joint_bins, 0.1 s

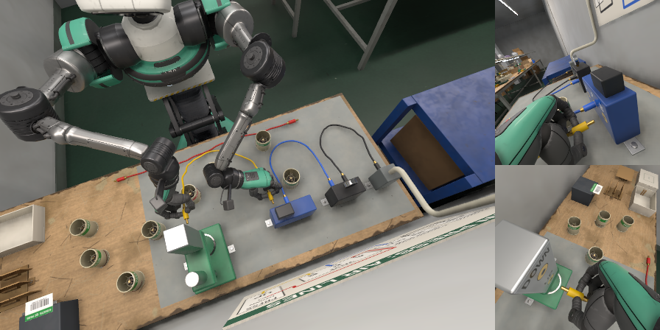R joints 121 24 -107 84 -91 88 -22, 607 -77 972, 33 38 -86, -1 -91 -40, 0, tips 18 36 106, 18 57 108, 7 45 63, -10 42 56, -22 42 51. L joints 110 11 -126 76 -112 99 -20, 610 173 840, 33 26 -91, 0 -96 -27, 0, tips 18 -36 105, 19 -57 108, 7 -45 63, -10 -43 56, -22 -42 51. Torso joints 198. Base. Camera 804 84 1609, -39 6 -92, 34 94 -8

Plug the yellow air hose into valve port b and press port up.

128 128 128 129 128 128 128 0 128 128 128 128 128 128 128 128 128 128 128 128 128 128 128 128 128 128 128 129 128 127 0 128 128 128 128 128 128 128 128 128 128 128 128 128 128 128 128 128 128 128
